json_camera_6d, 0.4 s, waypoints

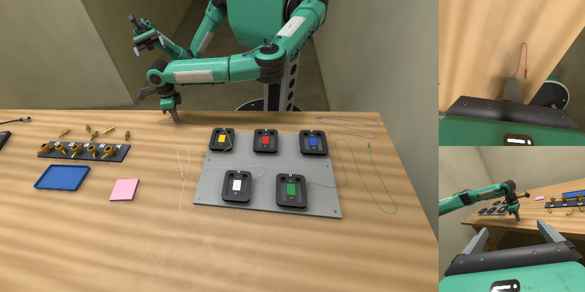R -306 -429 989, 38 75 -54, -90 43 -3, 110. L -180 -114 916, 13 67 73, -7 -73 68, 0. Camera 586, -13 -66 -74
{"right": {"position": [-0.306, -0.429, 0.989], "rotation": [-0.208, -0.497, -0.843, -0.903, 0.429, -0.031], "gripper": 0.110}, "left": {"position": [-0.180, -0.114, 0.916], "rotation": [-0.988, 0.144, 0.048, -0.073, -0.729, 0.681], "gripper": 0.000}}

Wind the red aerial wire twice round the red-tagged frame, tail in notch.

{"right": {"position": [-0.307, -0.429, 0.989], "rotation": [-0.208, -0.496, -0.843, -0.902, 0.430, -0.030], "gripper": 0.110}, "left": {"position": [-0.181, -0.113, 0.916], "rotation": [-0.988, 0.145, 0.049, -0.074, -0.731, 0.678], "gripper": 0.001}}
